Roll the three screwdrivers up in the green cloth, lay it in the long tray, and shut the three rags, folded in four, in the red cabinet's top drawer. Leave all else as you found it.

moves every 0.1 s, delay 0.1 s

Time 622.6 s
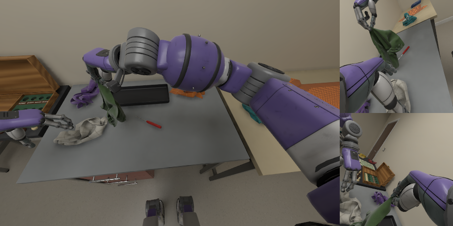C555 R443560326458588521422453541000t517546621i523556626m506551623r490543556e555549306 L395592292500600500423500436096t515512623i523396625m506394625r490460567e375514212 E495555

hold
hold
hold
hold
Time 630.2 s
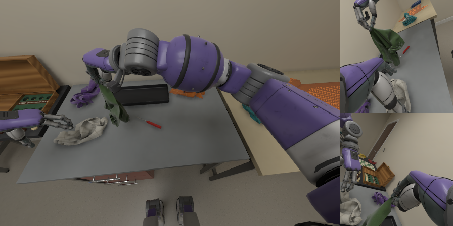C555 R443561326458588521422453541000t517546621i523556626m506551623r490543556e555549306 L395592292500600500423500436096t515512623i523396625m506394625r490460567e375514212 E495555

R505499516500501499500 L502500502t500487502i500507501m500507500
R508500523500502499500 L503500503t500484501i500512500m500512500
R510500525499503499500e506490502 L504500504t500488500i500511500m500512500
R512499522499503498500 L504500505t500491500i500510500m500512500
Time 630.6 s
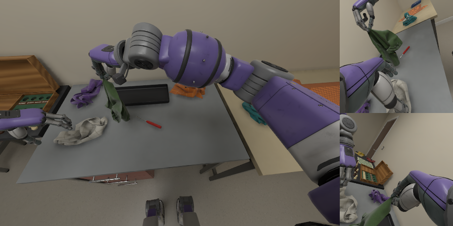C555 R445561333460589522422454542000t517546621i523556626m506551623r490543556e557548306 L396592293500600500423500436077t515498625i523407626m506404625r490460567e375515212 E495555

R514499518499503498500 L505500506t500489500i500511500m500512500
R517502513499502498500 L506500507t500486500i500511500m500512500
R520503510 L508501508t500489500i500510500m500512500
R523506509499500498500 L509502508t500490500i500512500m500512500
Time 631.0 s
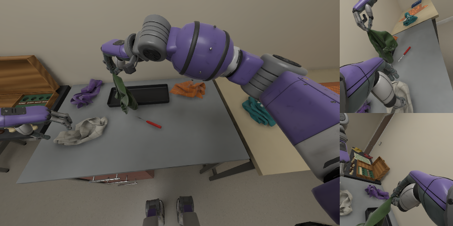C555 R452561340463590522422457546000t517546621i523556626m506551623r490543556e561544307 L398592296500600500423500436049t515484625i523420626m506419625r490460567e375517214 E495555

R524508508 L510502509t500499500i500502500m500502500r500500499
R525510507499500498500 L511503510t501489498i500507499m500506499r500499498
R527512506498500498500 L512504510t500498500i500504500m500504500r500499500
R527513505498500498500 L512504510t500494499i500506499m500504499r500500499
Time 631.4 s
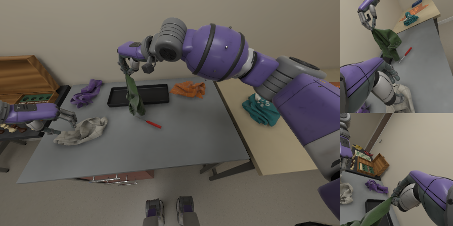C555 R463565343465592520421460546000t517546621i523556626m506551623r490543556e569545305 L403593300500600500423500436031t516474624i523429625m506428625r490460565e374520217 E495555

R525513504499500498500 L512503510t501485496i499510498m500508498r500500497
R523513503499500497500 L512503509500499500500t500502500i500499500m501500500r500500501
R524513503498500497500 L512504510r500500502
R523513502498500497500e517497493 L512504510500499500500i501495501
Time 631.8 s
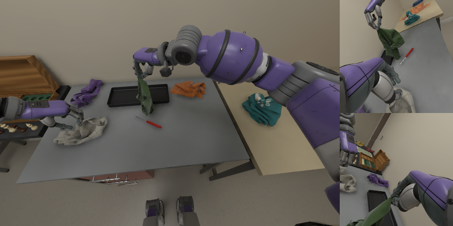C555 R473570345469593519420463547000t517546621i523556626m506551623r490543556e577545301 L408594304500600500424500435021t516469623i523434625m506433624r490460565e373525221 E495555

R523514502498500497500e517497493 L512504510
R521514502498500497500e515499493 L513504510501499500500
R521515502498500497500 L513504510501498500500
R521516502498500497500 L513504510500498500500
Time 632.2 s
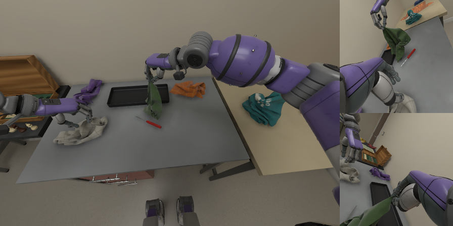C555 R483576345473595516418468548000t517546621i523556626m506551623r490543556e584545298 L413596308500600500425500434030t515476624i524431625m507430625r490460566e373530225 E495555

R521516502 L513505510
R521517502499500498500 L512505510500499500500
R522517502498500497500 L512504510
R521517503498500497500 L512504510500498500500
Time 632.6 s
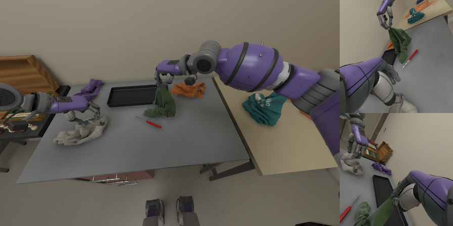C555 R492583346476596514417472548000t517546621i523556626m506551623r490543556e590546294 L419598312500600500426500433030t515476624i524431625m507430625r490460566e374535230 E495555

R521517503498500497500 L512505510
R521518502498500497500 L511505510e502507510
R520518502498500497500 L510505510501499500500
R520519502499500497500 L511504511
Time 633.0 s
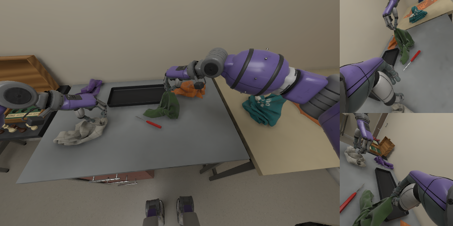C555 R501591347480597511416477549000t517546621i523556626m506551623r490543556e594547291 L424600317500600500427500432030t515476624i524431625m507430625r490460566e375540234 E495555

R519519502499500497500 L511504510500499500500
R520519502498500497500 L510504510
R520518502498500497500 L510505510500499500500
R519518502498500497500e506499495 L510505510
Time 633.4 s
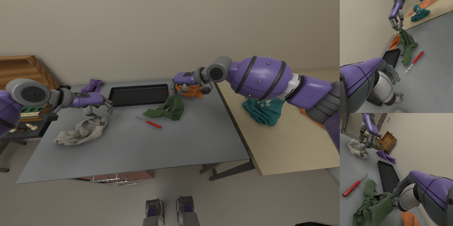C555 R510599348484598509415481550000t517546621i523556626m506551623r490543556e597548288 L428602321500600500428500431030t515476624i524431625m507430625r490460566e377544239 E495555

R520518502499500497500 L510504510
R520516503499500497500 L510504509500499500500
R519516501498500498500 L511505509500498500500
R519514502499500498500 L511505509500498500500
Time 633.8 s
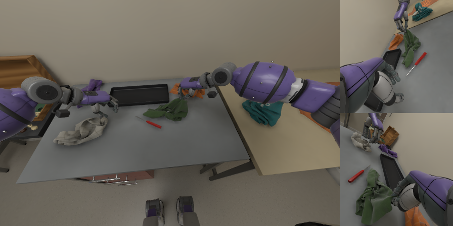C555 R518606349488599507414486550000t517546621i523556626m506551623r490543556e599549286 L432604325500600499429500429030t515476624i524431625m507430625r490460566e379548244 E495555

R520514502499500498500 L512505509501498500500
R519513502499500498500 L511504509501497500500
R518512502499500498500 L511504508
R519512502499500498500 L511505508500498500500
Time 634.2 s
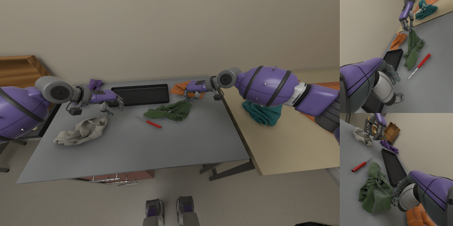C555 R526612349490599506414489550000t517546621i523556626m506551623r490543556e601550284 L437606329501600500432500427030t515476624i524431625m507430625r490460566e381551248 E495555

R520512502499500498500 L511505508500497501500
R519511502499500498500 L512505508500497501500
R518510501 L512505507500498500500
R514508501499500499500 L509504506
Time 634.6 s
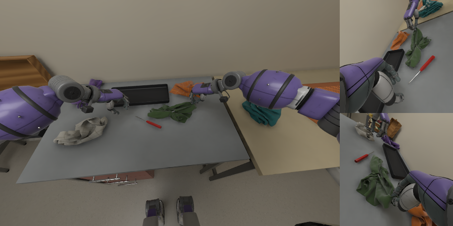C555 R535617350493600504414492550000t517546621i523556626m506551623r490543556e603551282 L442608332500600500434500425030t515476624i524431625m507430625r490460566e384555253 E495555

R510506501 L506502505500499500500
R505503501 L503501502
hold
L500500500
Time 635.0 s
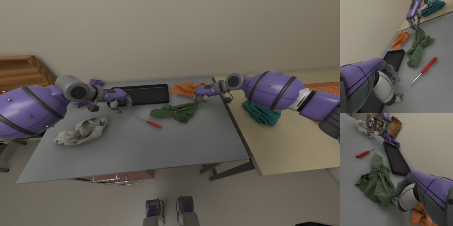C555 R538619350494600503414493550000t517546621i523556626m506551623r490543556e603552280 L444609333500600499435500424030t515476624i524431625m507430625r490460566e386557255 E495555

hold
L501500501500499500500
L507501504501497500500
L515502507501494500500
L521504510500491500500
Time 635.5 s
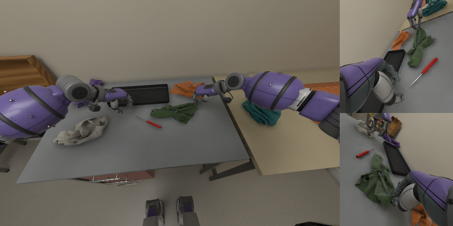C555 R538619350494600503414493550000t517546621i523556626m506551623r490543556e603552281 L445609334500600500437500423030t515476624i524431625m507430625r490460566e387557256 E495555

L525505512500489500500
L525506512500489500500
L525506511500488500500
L523507510500488500500
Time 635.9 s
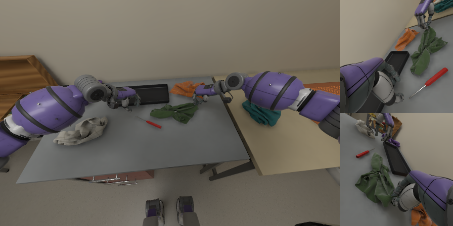C555 R538619350494600503414493550000t517546621i523556626m506551623r490543556e603552280 L455611339500600500449500414030t515476624i524431625m507430625r490460566e393563262 E495555

L522508510500488500500
L520508508500489500500
L518508507501489500500
L517509506501489501500e517509509
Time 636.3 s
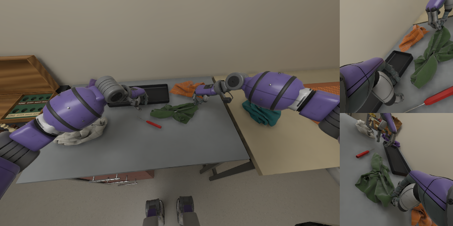C555 R538619350494600503414493550000t517546621i523556626m506551623r490543556e603552280 L465614343501600499464500407030t515476624i524431625m507430625r490460566e402569267 E495555

L517510505500489501500
L516510505500490500500
L515512503500491500500
L512512503500491500500
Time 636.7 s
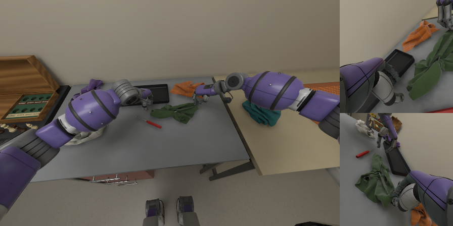C555 R538619350494600503414493550000t517546621i523556626m506551623r490543556e603552281 L471619345500600500480500402030t515476624i524431625m507430625r490460566e410573271 E495555

L508512502501492500500
L504512501501495500500
L501513500
L500512500
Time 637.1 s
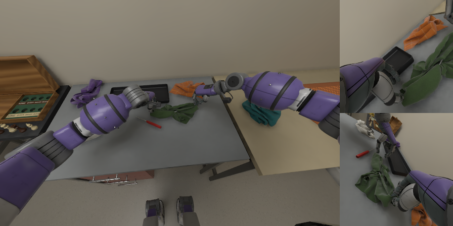C555 R538619350494600503414493550000t517546621i523556626m506551623r490543556e603552281 L475624346500600500491500400030t515476624i524431625m507430625r490460566e416577272 E495555

L500512500
L500510500
L500508500
hold
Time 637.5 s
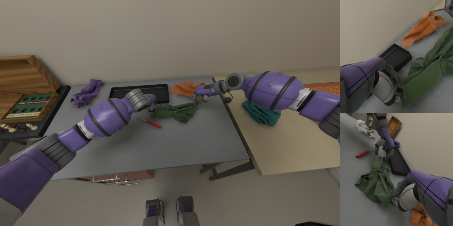C555 R538619350494600503414493550000t517546621i523556626m506551623r490543556e603552281 L475629346500600500491500400030t515476624i524431625m507430625r490460566e417579271 E495555

hold
hold
hold
Lt500496500i500504500m500504500
hold
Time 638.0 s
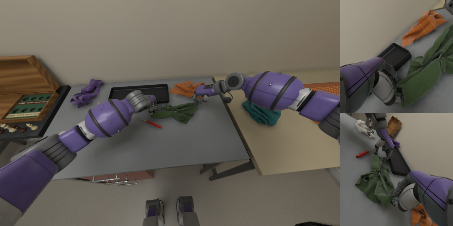C555 R538619350494600503414493550000t517546621i523556626m506551623r490543556e603552281 L475630346500600500491500400030t515476624i524431625m507431625r490460566e417579270 E495555

Lt500496500i500505500m500504500
Lt500496500i500505500m500504500
Li500505500m500504500
Lt500497500i500505500m500504500
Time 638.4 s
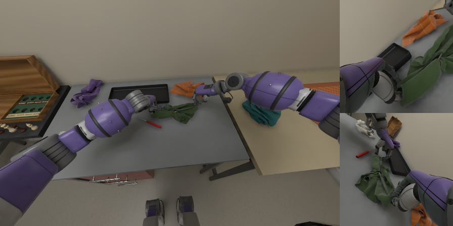C555 R538619350494600503414493550000t517546621i523556626m506551623r490543556e603552281 L475630346500600500491500400018t515470624i524438625m507436625r490460566e417579270 E495555

Lt499497500i500505500m500504500
Lt499497500i500505500m500504500
Lt500496500i500505500m500505500
Lt500496500i500505500m500505500
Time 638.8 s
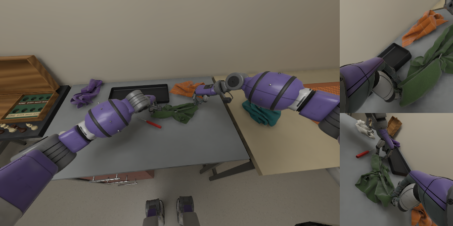C555 R538619350494600503414493550000t517546621i523556626m506551623r490543556e603552281 L475630346500600500491500400009t515467624i524444626m507441625r490460566e417579270 E495555

Lt500496500i500506500m500505500
Lt500496500i500506499m500505500
Lt500496500i499506498m500505500
Lt500495500m499505500
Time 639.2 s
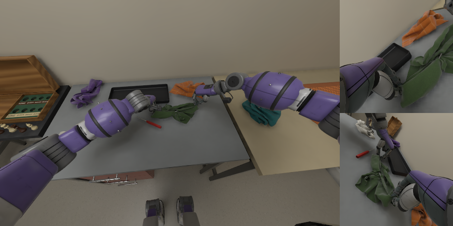C555 R538619350494600503414493550000t517546621i523556626m506551623r490543556e603552281 L475630346500600500491500400000t515463625i524450626m507447626r490460566e417579270 E495555

Lt500494500m499506500
Lt501491497m499505497r500500499
Lt502482493i497508497m499509494r500500497
Lt503474489i496512495m499513492
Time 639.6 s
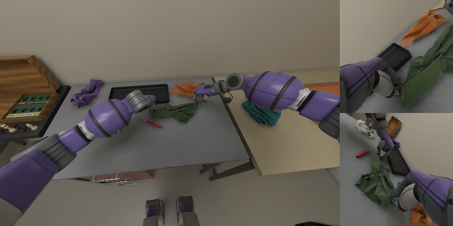C555 R538619350494600503414493550000t517546621i523556626m506551623r490543556e603552281 L475630346500600500491500400000t514463625i524450625m506449626r490460566e417579270 E495555

Li496513495r500500497
Lr500500497
Lr500500497
Lt504478491m503510495r500500497
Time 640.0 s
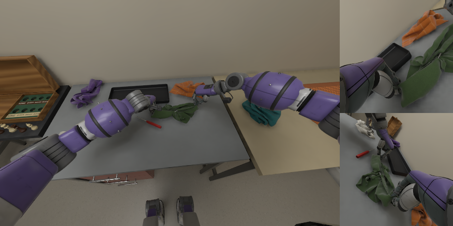C555 R538619350494600503414493550000t517546621i523556626m506551623r490543556e603552281 L475630346500600500491500400000t513460624i525452625m502451625r490460561e417579270 E495555

Lr500500497
hold
Lr500499498
L500499500
L499495499r500499499
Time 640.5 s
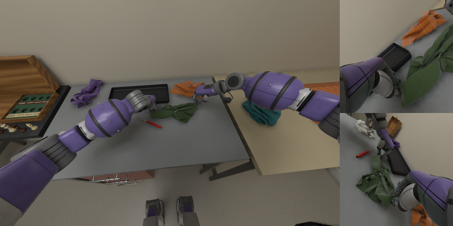C555 R538619350494600503414493550000t517546621i523556626m506551623r490543556e603552281 L475630346500600500491500400000t514460624i525452625m502451625r490459558e417579270 E495555

L499490498500501500500r499499499
L499487497
L499486496499502500500r500499499
L500486495499502500500
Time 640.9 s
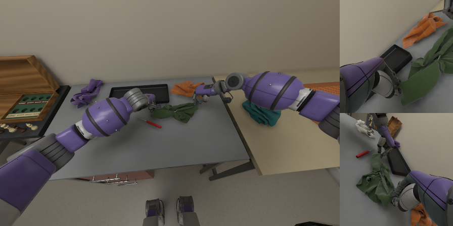C555 R538619350494600503414493550000t517546621i523556626m506551623r490543556e603552281 L475626346500600500490501401000t514460624i525452625m502451625r490458556e416578270 E495555

L500487493500503500500
L501488492500504500500
L502490491500505500500
L504490490500505500500e492494500
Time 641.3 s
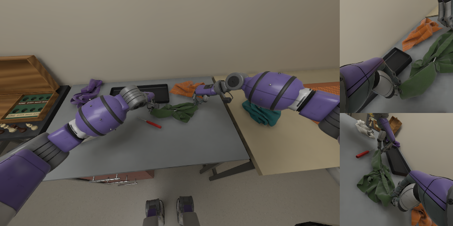C555 R538619350494600503414493550000t517546621i523556626m506551623r490543556e603552281 L475621343500600500486500401000t514459624i525452625m502451625r490457556e413577270 E495555

L504492488500505500500
L505492486499505500500
L505493486499505500500
R501500500 L505495488500504500500
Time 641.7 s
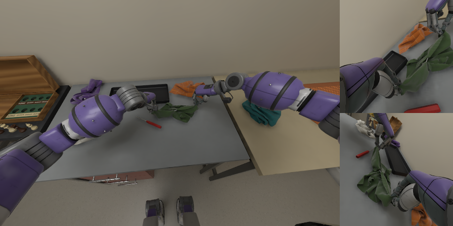C555 R538619350494600503414493550000t517546621i523556626m506551623r490543556e603552280 L477617338500600500478500402000t514459624i525452625m502451625r490457556e410575269 E495555

L504498491500503500500
hold
hold
hold
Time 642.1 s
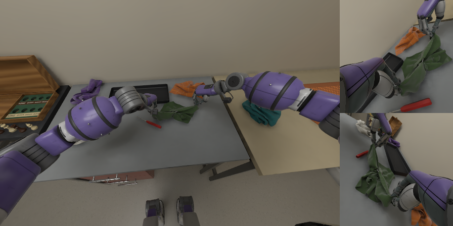C555 R539619350494600503414493550000t517546621i523556626m506551623r490543556e603552280 L478615334500600500474500403000t514459624i525452625m502451625r490457556e409575269 E495555

hold
L503499496
L506499492500501500500
L510500488
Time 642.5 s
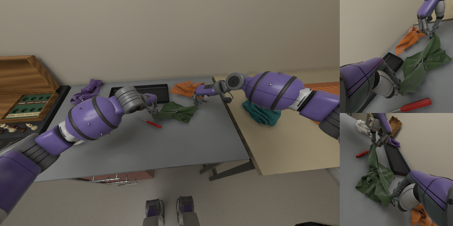C555 R539619350494600503414493550000t517546621i523556626m506551623r490543556e603552280 L479615333500600500474500403000t514459624i525452625m502451625r490457556e409575268 E495555

L512501486500502500500
L513500485
L513500486500502500500
L513500487
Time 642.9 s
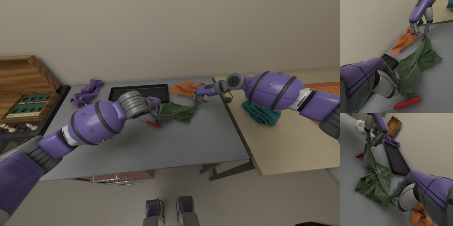C555 R539619350494600503414493550000t517546621i523556626m506551623r490543556e603552280 L483615328500600500472500404000t514459624i525452625m502451625r490457556e410577268 E495555

L513502488500502500500
L514504488
L514506488499502500500
L514508489499502500500
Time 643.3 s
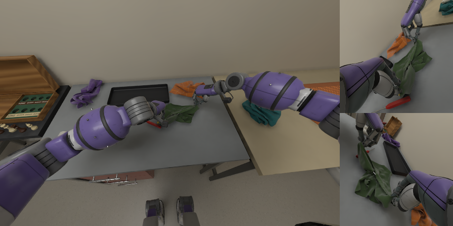C555 R539619350494600503414493550000t517546621i523556626m506551623r490543556e603552280 L489616323500600500469500405000t514459624i525452625m502451625r490457556e413579267 E495555

L515509490500502500500
L514510490500502500500e508505500
L514510492500502500500e508504500
L513510493e509506500
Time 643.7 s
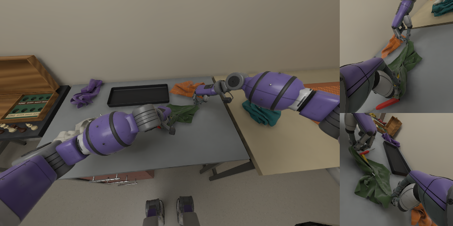C555 R539619350494600503414493550000t517546621i523556626m506551623r490543556e603552280 L495620318500600500467500406000t514459624i525452625m502451625r490457556e417582267 E495555

L513510494e510507499
L513510494
L512510496
L510510496
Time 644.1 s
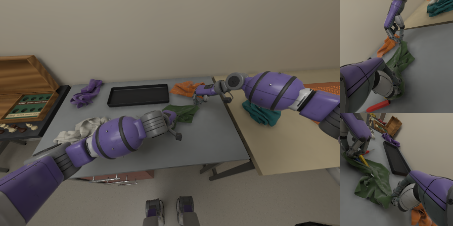C555 R539619350494600504414493550000t517546621i523556626m506551623r490543556e603552280 L501624315500600500466500406000t514459624i525452625m502451625r490457556e421585267 E495555

L507506498
L504503499
L501501500
hold
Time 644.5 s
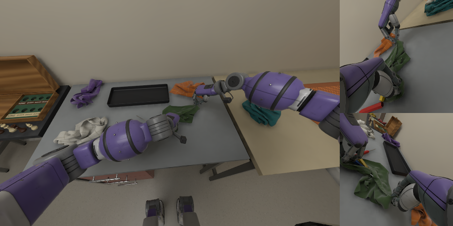C555 R539619350494600503414493550000t517546621i523556626m506551623r490543556e603552280 L504627314500600500466500406000t514459624i525452625m502451625r490457556e424586266 E495555

hold
hold
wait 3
R503501500 L505500500
R506502501500501500500 L510500500500501500500
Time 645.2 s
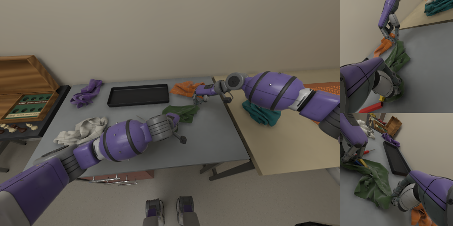C555 R539619350494600503414493550000t517546621i523556626m506551623r490543556e603552280 L504627314500600500466500406000t514459624i525452625m502451625r490457556e424586266 E495555

R509503501 L515501500
R511503501500501500500 L518501500500502500500
R511503501500502500500 L520501500
R511503501e503496498 L520501500501501500500
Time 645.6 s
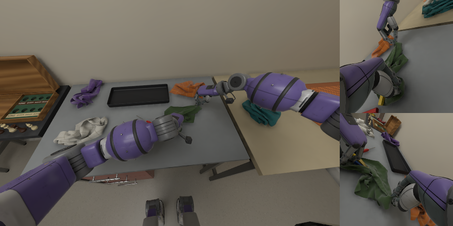C555 R542620351494600503414493551000t517546621i523556626m506551623r490543556e604552279 L510627314500600499464500407000t514459624i525452625m502451625r490457556e429587268 E495555

R511504501500501499500e503497498 L520501499501501500500
R512503501500501500500e503499497 L520501499500502500500
R512504500500502500500 L520501500
R512503501 L519501501500501500500
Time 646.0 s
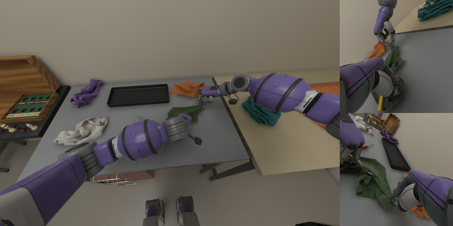C555 R547622351494600504415493553000t517546621i523556626m506551623r490543556e606551278 L518628314500600500462500407000t514459624i525452625m502451625r490457556e436588269 E495555

R509503501 L515501500500501500500
R506502501500501500500 L511500499e508498504
R503501500 L506500500
hold
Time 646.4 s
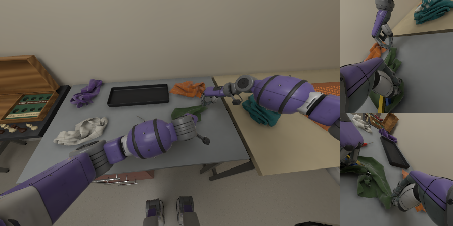C555 R551623352494600504416493554000t517546621i523556626m506551623r490543556e606552277 L524628314500600500461500408000t514459624i525452625m502451625r490457556e442588271 E495555

L500500500
hold
hold
hold
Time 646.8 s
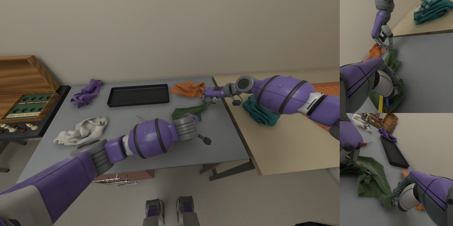C555 R551623351494600504417493555000t517546621i523556626m506551623r490543556e607552277 L525628314500600500461500408000t514459624i525452625m502451625r490457556e443588271 E495555

Lm503510494
Lt503483493i496506497m503507495r500500501
Lt502498498i499494501m504495499r500501505
Lt502513500i500484501m503484500r500500507
Lt502516500i501480501m502485499r500502508
Lt501516501i500482499m501485500
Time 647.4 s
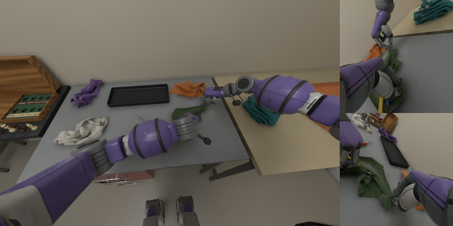C555 R551623351494600504417493555000t517546621i523556626m506551623r490543556e607552277 L525628314500600500461500408008t515465624i524443627m505441625r490458562e443588271 E495555

Lt500507501i499491499m501493501
hold
Lr500500501
hold
hold
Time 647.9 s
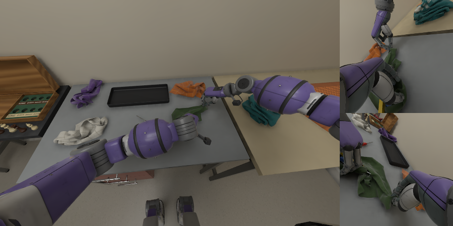C555 R551623351494600504417493555000t517546621i523556626m506551623r490543556e607552277 L525628314500600500461500408030t515476625i523430625m506431626r490460566e443588271 E495555

hold
hold
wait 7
L500493500
L499486500
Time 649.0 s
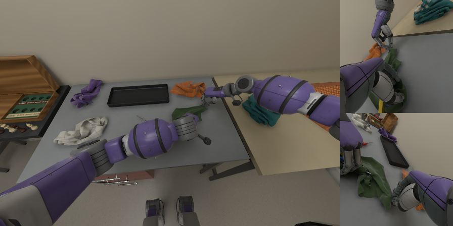C555 R551623351494600504417493555000t517546621i523556626m506551623r490543556e607552277 L525628314500600500461500408030t515476625i523430625m506431626r490460566e443588271 E495555

L496480500
L493479499
L491480499
L489483499500499500500
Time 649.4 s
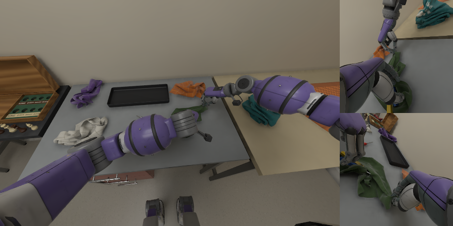C555 R551623351494600504417493555000t517546621i523556626m506551623r490543556e607552277 L523620314500600500461500408030t515476625i523430625m506431626r490460566e441587273 E495555

L485486500500496500500
L482488501500493500500
L475489501500491500500e486497500
L469490502500490500500
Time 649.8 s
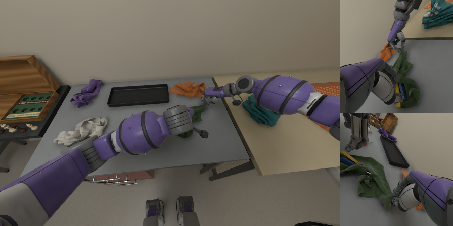C555 R551623351494600504417493555000t517546621i523556626m506551623r490543556e607552277 L516614314500600500468500405030t515476625i523430625m506431626r490460566e438586273 E495555

L463491503500491500500
L459493504499491501500
L454495504499491501500
L452496504500491500500e464492487
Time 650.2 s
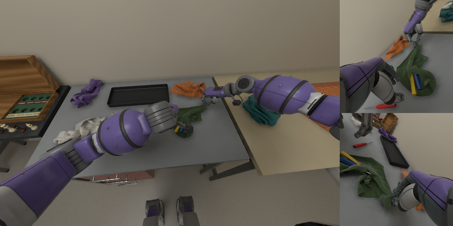C555 R551623351494600504417493555000t517546621i523556626m506551623r490543556e607551277 L500610315500600500481500402030t515476625i523430625m506431626r490460566e427585271 E495555

L458497504500493500500
L468498503500494500500
L483500502
L494500501
